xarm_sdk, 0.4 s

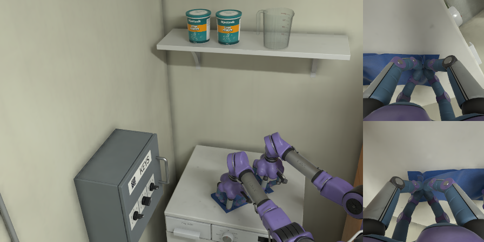R 776 -89 892, 21 -1 -98, 71 69 15, 4, tips 0 -14 174, 11 0 173, 0 10 173, -9 -2 172. L 773 102 871, 21 0 -98, -72 68 -15, 9, tips 0 15 175, 13 -1 174, 0 -14 174, -12 0 173. Camera -308 838 2087, 77 -37 -51, -46 -88 -6
right.set_servo_cartesian([776.1, -89.0, 892.1, 171.5, 8.6, 132.5])
right.set_gripper_position(18)
right.move_thumb(0.0, -13.9, 174.5)
right.move_index(11.0, 0.3, 173.1)
right.move_middle(0.1, 9.9, 173.2)
right.move_ring(-9.2, -1.5, 172.2)
left.set_servo_cartesian([773.0, 102.4, 871.0, -171.1, 8.4, -132.2])
left.set_gripper_position(39)
left.move_thumb(0.0, 14.8, 175.3)
left.move_index(13.1, -0.9, 174.0)
left.move_middle(0.3, -13.8, 173.5)
left.move_ring(-12.2, 0.4, 173.4)

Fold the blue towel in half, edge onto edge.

right.set_servo_cartesian([776.2, -88.8, 892.0, 171.5, 8.6, 132.5])
right.set_gripper_position(0)
right.move_thumb(0.0, -4.4, 168.7)
right.move_index(-2.4, 0.1, 164.4)
right.move_middle(0.1, -3.8, 164.6)
right.move_ring(2.1, -0.3, 164.6)
left.set_servo_cartesian([772.7, 101.5, 888.4, -169.7, 6.7, -132.8])
left.set_gripper_position(26)
left.move_thumb(0.0, 13.3, 174.5)
left.move_index(10.6, -0.4, 172.8)
left.move_middle(0.2, -12.2, 172.8)
left.move_ring(-10.8, 0.2, 172.6)
